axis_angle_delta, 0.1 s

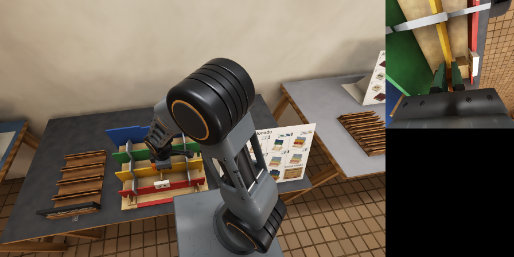R 318 214 191, 0 0 -100, -100 0 0, 12. Base. Camera 11 154 848, 58 -10 -81, -17 -99 0

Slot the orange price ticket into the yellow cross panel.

position: 0.0 0.0 -0.2; gripper: 2.8
base: 0.0 0.0 0.0
